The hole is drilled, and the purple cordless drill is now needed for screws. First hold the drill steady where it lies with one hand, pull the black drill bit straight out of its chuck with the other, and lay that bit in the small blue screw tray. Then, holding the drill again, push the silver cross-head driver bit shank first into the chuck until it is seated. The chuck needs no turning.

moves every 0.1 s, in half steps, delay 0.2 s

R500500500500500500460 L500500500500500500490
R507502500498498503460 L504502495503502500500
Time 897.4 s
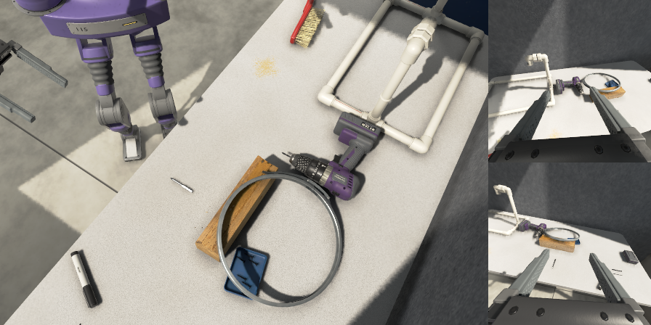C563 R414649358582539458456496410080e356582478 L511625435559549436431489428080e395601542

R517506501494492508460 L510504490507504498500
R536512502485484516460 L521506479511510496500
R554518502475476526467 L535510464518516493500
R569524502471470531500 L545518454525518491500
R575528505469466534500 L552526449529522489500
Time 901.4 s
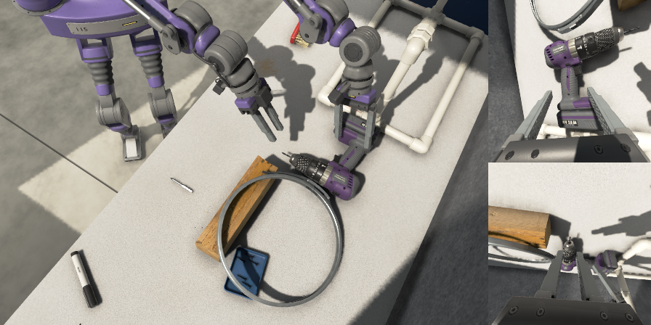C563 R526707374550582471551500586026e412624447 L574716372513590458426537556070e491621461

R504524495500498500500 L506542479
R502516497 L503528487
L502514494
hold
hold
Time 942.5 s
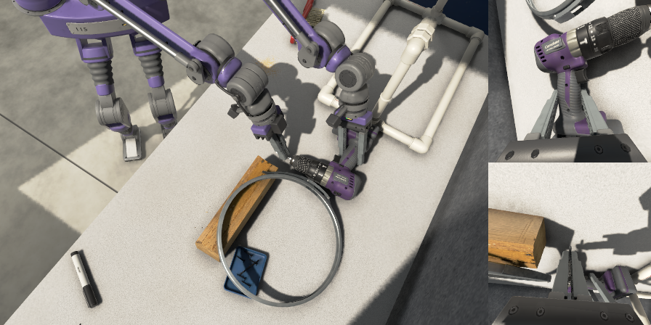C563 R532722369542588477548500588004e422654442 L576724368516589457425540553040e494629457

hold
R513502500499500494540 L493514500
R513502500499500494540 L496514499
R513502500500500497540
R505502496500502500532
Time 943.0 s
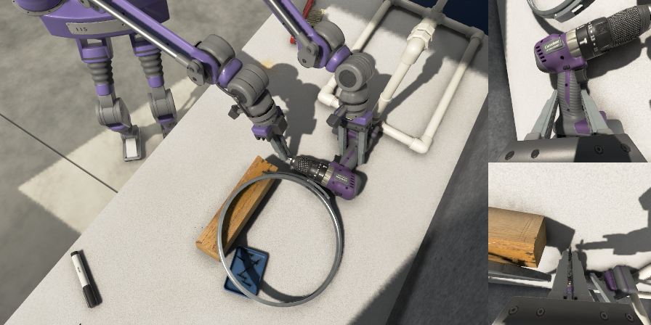C563 R533721369543587477548500588020e422654443 L576724368516589456426540554040e494629457

R506502495499502494500
R513504493499500489500
R523506487499500482500
R531508483500502474500
R533508480498502470500
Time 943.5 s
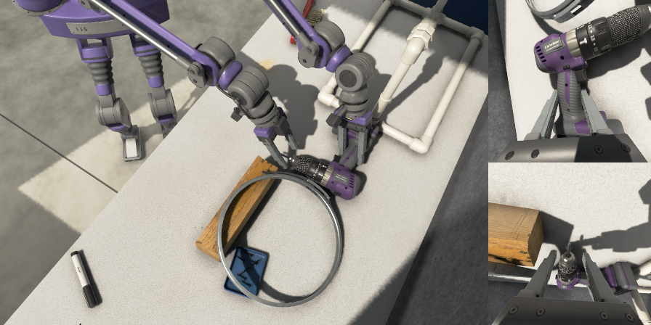C563 R537722368550583476549496587052e421655442 L576724368516589456426540554040e494629457

R532506482498502470500
R525504487500502477500
R516504492500500487500
R506502495499500494500
R502502497500500497500
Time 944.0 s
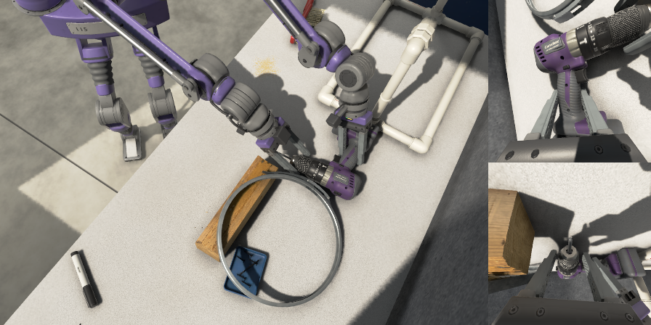C563 R544723364567569474548486587052e420657440 L576724368516589457426539554040e494629457

hold
hold
R502502497500498500460
R505502496500496500460
R504502498500496500460
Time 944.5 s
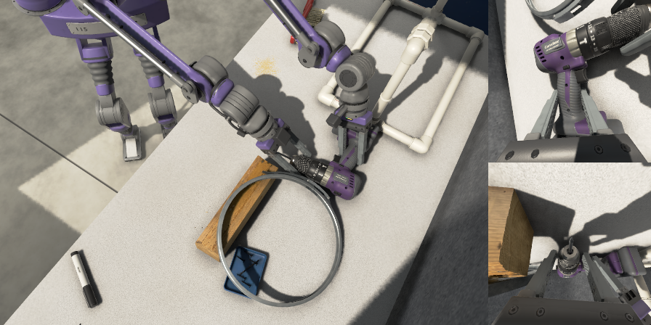C563 R544723363568569474547486587043e420658440 L576724368516589456426540554040e494629457

R503502500499498502490
R504502498487498507490
R502502497473498515490
R504502498467498517500
R504502498467498517500
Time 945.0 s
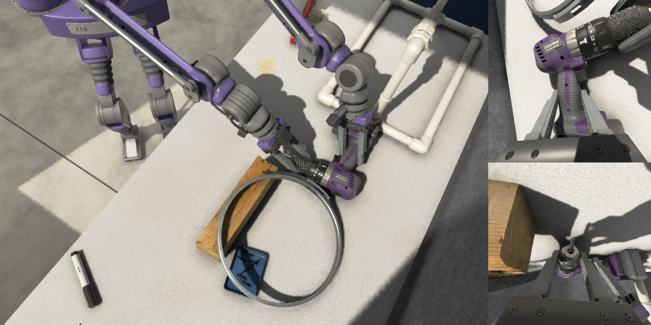C563 R544723363563570465547502588041e421657441 L576724368516589457426539554040e494629457

R503502500468498516500
R503502500469498517500
R503502500468498518500
R503502500467498517500 L498512499
R504502501468498518500
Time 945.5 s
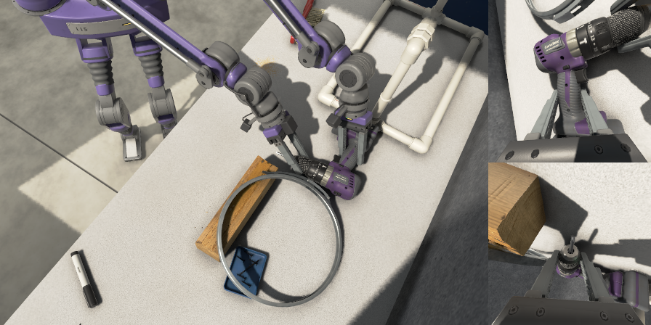C563 R544723362553565446544533583041e425655447 L576724368515589456426539554040e494629457

R504502501471498515500
R504502501483498509500
hold
hold
L501502498500500500500
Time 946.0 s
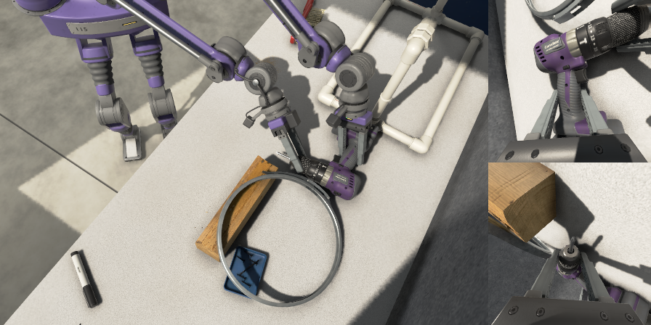C563 R543723362546558433539554574041e427657450 L576724368515589456426539554040e494629457

hold
hold
hold
L500500500
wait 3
R503502502500500500511 L500500500500500500528
hold
hold
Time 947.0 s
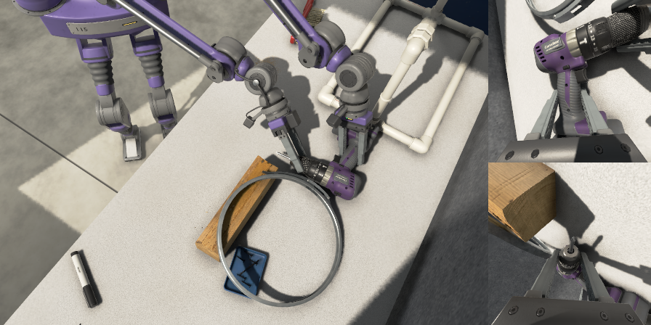C563 R544723362546558433539554574041e427657450 L576724368516589456426539554045e494629457

hold
hold
hold
L497502500502502501500
R496496505 L495492506
R491490511 L494476511502500501500
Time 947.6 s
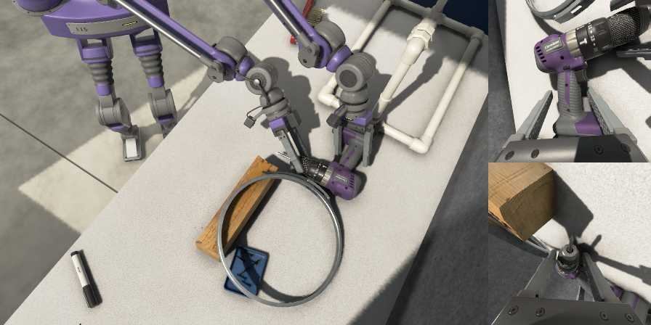C563 R544723362546558433539554574052e427657450 L576724368515589457426539555068e494629457

R481478528504500501500 L493458520
R466468544510500500500 L490448525
R458468551517502501500 L491444528
R458474548526504500500 L491442528
R460482542531504499500 L491442528
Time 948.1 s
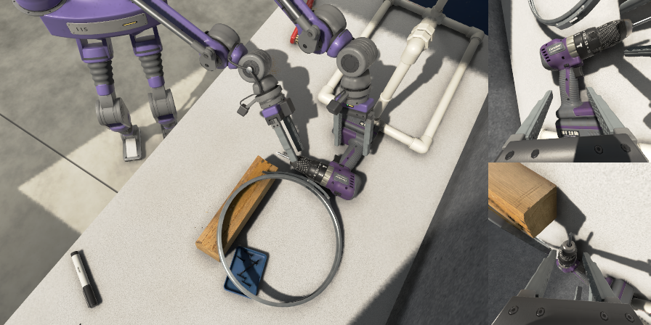C563 R536716373546564439540547579052e423638452 L573711374515589457426538555068e491619461

R462486536533504500500 L492444527
R466488534533504500500 L492450524
R469490534530504500500 L493458520
R475492526523502500500 L495470514
R485494516516502499500 L498482509
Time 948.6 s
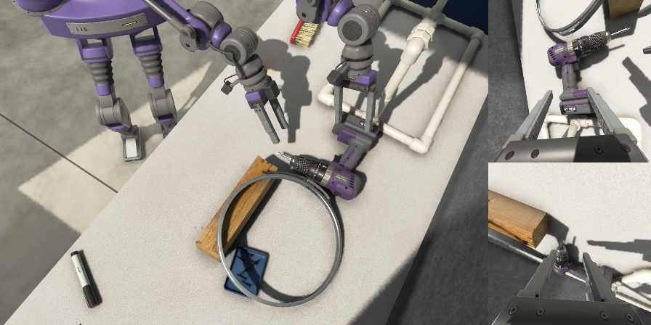C563 R527713382544578456543524587052e415624452 L571698381514589457426538555068e485609467

R494498508508502499500 L499492504
R498500503503500500500
L500500500
hold
hold
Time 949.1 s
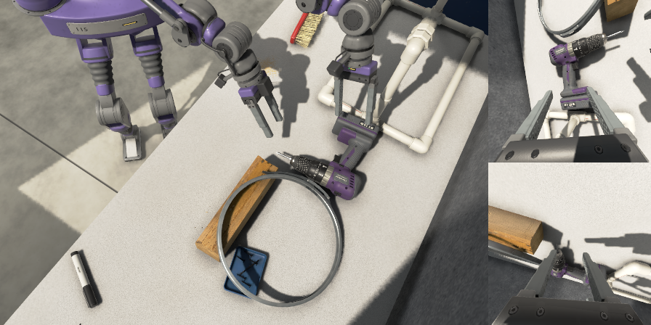C563 R525712384544581462544517588052e413621452 L571696382514589457426538555068e484607468

hold
hold
hold
hold
hold
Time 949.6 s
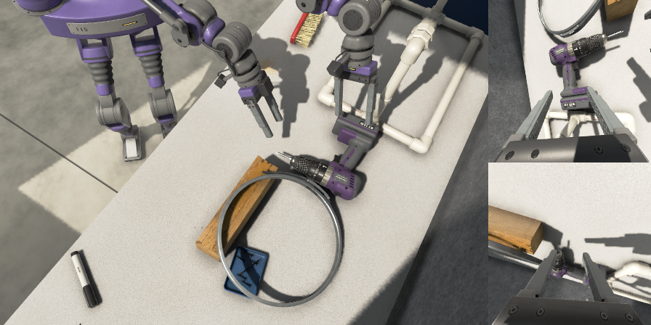C563 R525712384544581462544517588052e413621452 L571696382514589457426538555068e484607468

hold
hold
hold
hold
hold
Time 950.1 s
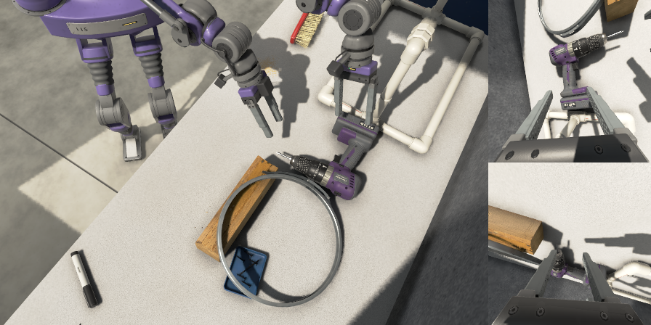C563 R525712384544581462544517588052e413621452 L571696382514589457426538555068e484607468

done
